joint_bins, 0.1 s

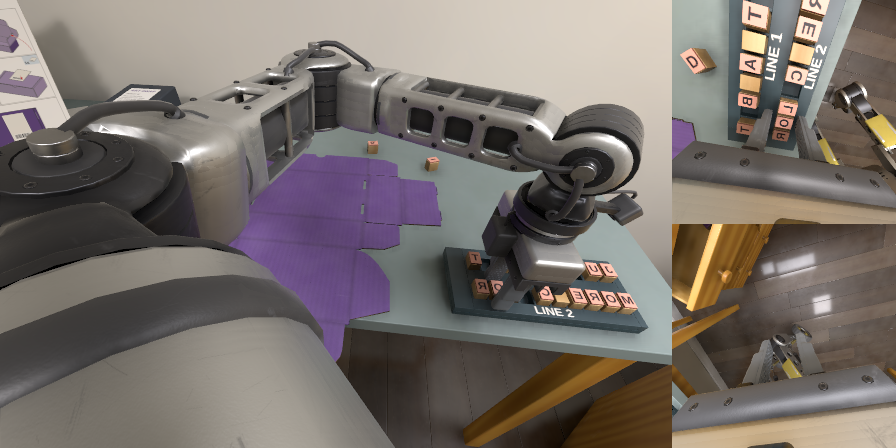R joints 96 97 -83 133 -81 101 -101, 271 -370 113, 0 0 -100, -68 -74 0, 34. L joints 80 39 -83 113 -96 94 30, 394 123 34, 0 0 -100, -68 -73 0, 34. Torso joints 311. Base. Head 54 46. Camera 87 65 386, 41 57 -72, 81 -58 0

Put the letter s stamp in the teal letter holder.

128 128 128 128 128 128 128 78 130 129 130 129 131 130 130 78 128 128 128 128 128 128
